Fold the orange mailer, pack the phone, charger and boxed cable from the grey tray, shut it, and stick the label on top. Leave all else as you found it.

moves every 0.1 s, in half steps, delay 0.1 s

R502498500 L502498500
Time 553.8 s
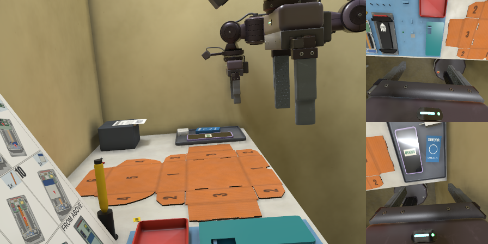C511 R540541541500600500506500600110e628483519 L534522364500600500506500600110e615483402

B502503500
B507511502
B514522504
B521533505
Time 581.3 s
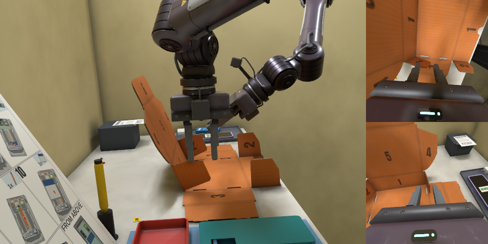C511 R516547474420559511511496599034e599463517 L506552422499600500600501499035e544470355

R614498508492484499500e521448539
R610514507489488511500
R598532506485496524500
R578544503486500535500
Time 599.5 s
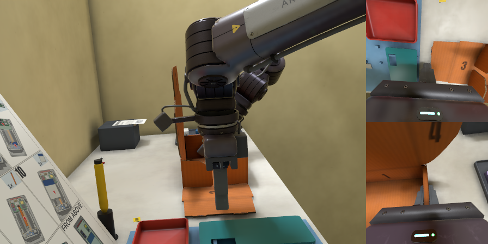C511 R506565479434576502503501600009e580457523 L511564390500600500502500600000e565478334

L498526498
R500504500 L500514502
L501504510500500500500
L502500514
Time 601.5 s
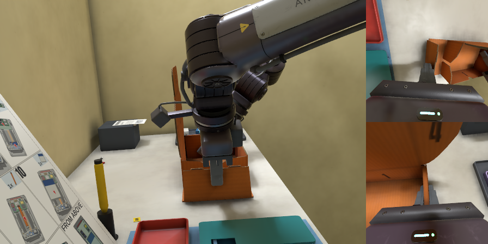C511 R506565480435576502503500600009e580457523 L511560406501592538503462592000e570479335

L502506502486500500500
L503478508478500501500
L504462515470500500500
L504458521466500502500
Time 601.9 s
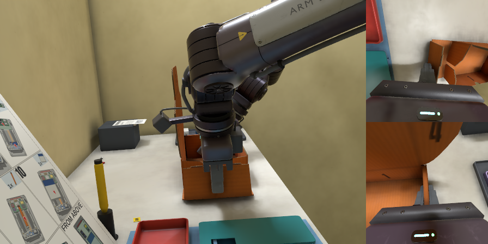C511 R506565479435576502503500600009e580457523 L511562407501596529503471596000e568479338

L501456526466500502500
L500458530469500504513
L498460534480500516500
L498464534491500527524
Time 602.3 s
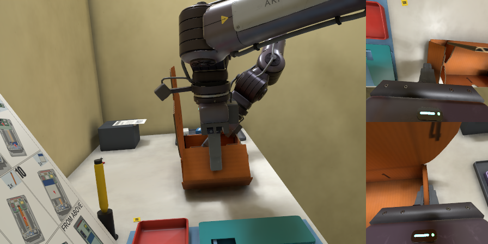C511 R506565479434576502502500600009e580457523 L511553412500600505503495600000e564480349

L497470528498500532500
L495476522500500532533
L496482520503500529500
L495486522503500527516
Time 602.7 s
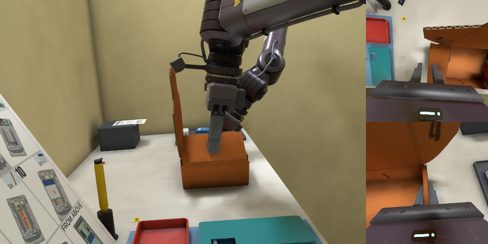C511 R506565480434576502503500600009e580457523 L510547419477597500503501600032e560478343

L495490522503500527500
L496496520503500527511
L496504516501500526500
L496510514501500526500
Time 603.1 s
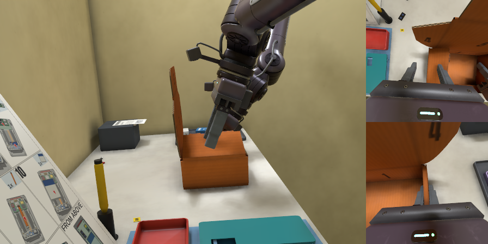C511 R506565479434575502503500600009e580457523 L509545424458591501503500600058e549471339

L495516507501500526500
L493518505501500524500
L493520505501500522500
L495522507502500520500
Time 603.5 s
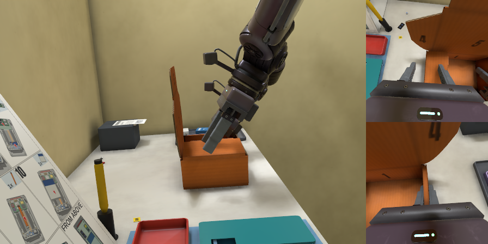C511 R506565479434575502503500600009e580457523 L508548426441581502503500600058e538464344

L493522507501500512500
L495522509500500504494
L497522508e503504525
L497520506500500500488
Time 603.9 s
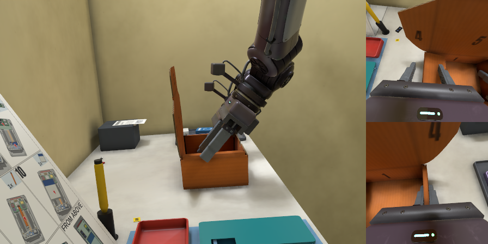C511 R506565480434575502503500600009e580457523 L506552428433574502503500600058e535463352

L496520503
L498520504500500500491
L500520500
L498520498500500498490
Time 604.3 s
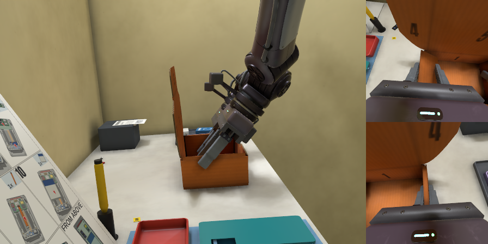C511 R506565479434575502503500600009e580457523 L505557430433574502502500600038e536463355

L496518498
L496516498500502500490
L497514496500502500490
L498514498500500500490
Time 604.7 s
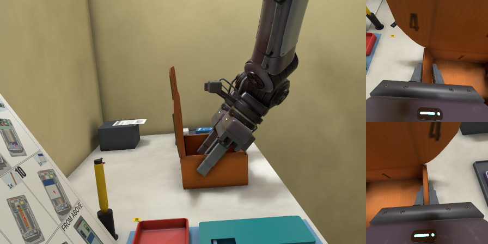C511 R506565480434575502503500600009e580457523 L504561429433574502503500600023e537464357

L497512492500500500490
L497506488502500498491
L497504488500500498491
L497502490
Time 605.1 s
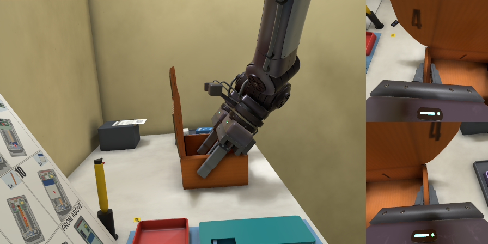C511 R506565480434575502503500600009e580457523 L504562428433574502503499600016e537464356

L497500492
L497498492
hold
hold
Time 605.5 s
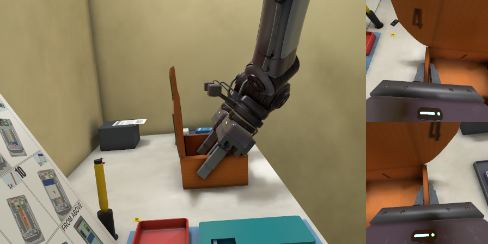C511 R506565479434576502503500600009e580457523 L504562428434575503503499600013e537464355

L499504494498500502492
L499510494
L499518494
L498526496498500500504
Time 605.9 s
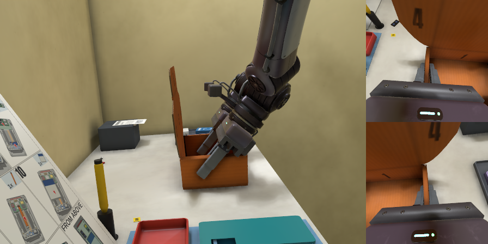C511 R506565479434576502503500600009e580457523 L504562427433574502503500600011e537464356

L498528496
L498530498500500498500
L500534498
L500534498
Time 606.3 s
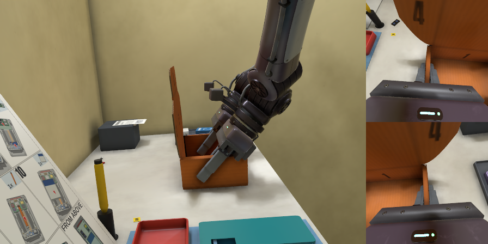C511 R506565479434576502503500600009e579457523 L504564427432573502502500600009e538465358

hold
hold
hold
hold
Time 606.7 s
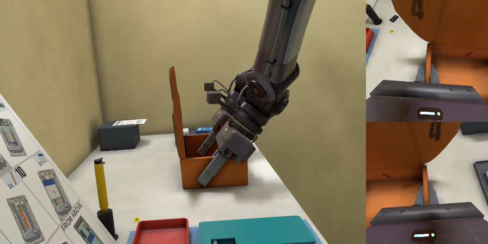C511 R506565479434576502503500600009e579457523 L504566427435576501502500600010e539466357

hold
R500500500500500500500 L500500500500500500500
hold
L498500502
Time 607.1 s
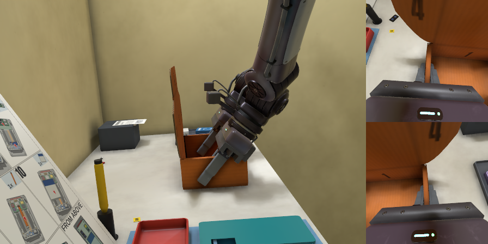C511 R506565479435576502503500600010e579457523 L504566427436576501502500600010e539466356

hold
hold
R502498498500500500500 L502498498500500500500
hold
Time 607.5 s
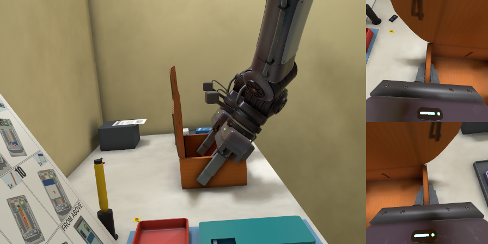C511 R506565480435576502503500600009e580457524 L504566427435576502503500600009e539466357

hold
hold
R502498498500500502523 L502498498500500502523
hold
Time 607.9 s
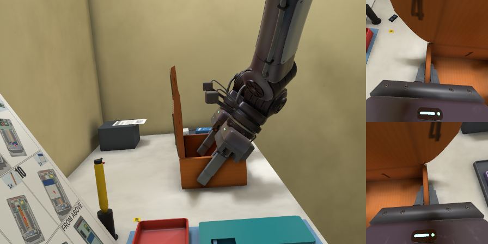C511 R506565480436577502503500600009e580457524 L504565427436577502503500600009e539466356

hold
hold
hold
R500500498502500500500 L502502498500500500500
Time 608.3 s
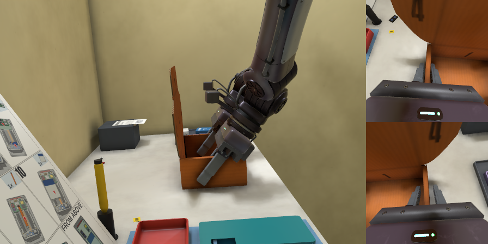C511 R506565479435576502503500600032e580457524 L504565427435576502503500600023e539466356

R502496498502500502500 L502498498500500502500
R506468497499498508500 L506474497501500506500
R515434496 L513444495501500506500
R523408497 L519416494500500504500
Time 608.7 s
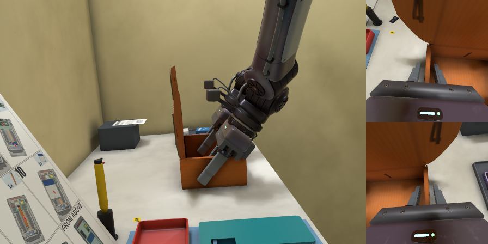C511 R506562479434575501502500600032e580455525 L504563427434575502503500600032e538465355

R524400505500500498520 L521400492496504502503
R521428539500500486500 L516414482484520500500
R517464577499500474538 L510442471468540500505
R512490600500500466500 L504468466458550499500
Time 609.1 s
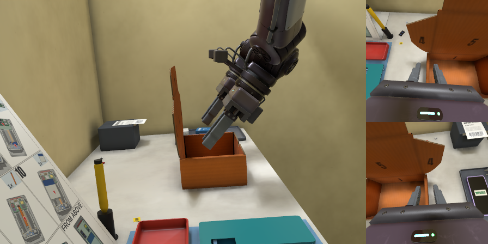C511 R511544483437578501502501600032e583440535 L508544425434575503510505599033e533460345

R513504610501498462537 L502482466458552499500
R515516611499498462500 L504486464458552499500
R515524607498500464500 L504486464458550501504e484474486
R514526598500502466500 L504488464458550501500e483474490
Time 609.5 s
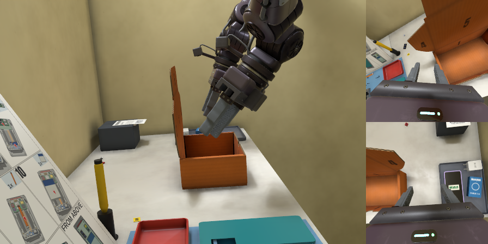C511 R513544506460592500501500600075e583425540 L509539418436577504547535581038e530454338

R513528588500500470500 L504488464458552499503e486476486
R510524570501500476500 L504488464458552497500e488476486
R508518551500500482500 L502488464458550499500
R505508527 L505488462458550499500
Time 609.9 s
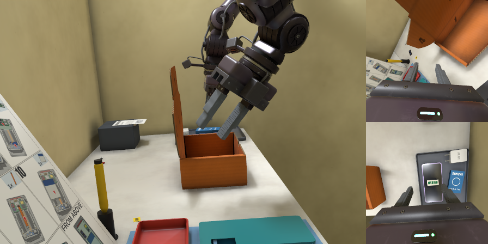C511 R515551526482598500501500600075e580428539 L510536410438579505573555541045e526448335

R503502508500500496500 L505488462458550499504
L504488466460548499500
L504488470464544500500e481470510
L503492474470536500500
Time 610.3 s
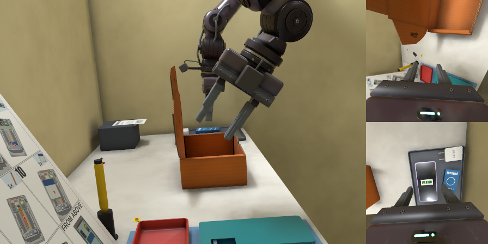C511 R516552530486599499501501600075e578430538 L510533403441580503580559492049e523441333

L502494480478528499500
L501496488488516499500
hold
hold
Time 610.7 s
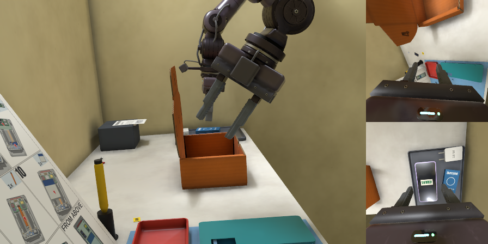C511 R516552530486599500501501600075e578430538 L510532399442581502575555464049e520436335

hold
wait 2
R504498498
hold
hold
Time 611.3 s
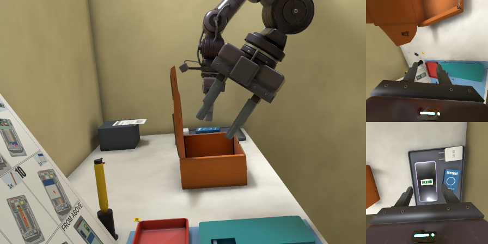C511 R516552530486599500501501600075e578430538 L510532399442581502576555464049e520436335

hold
R502518498502500502503
R502542500
R502554498e480540483
R500552500500502500500
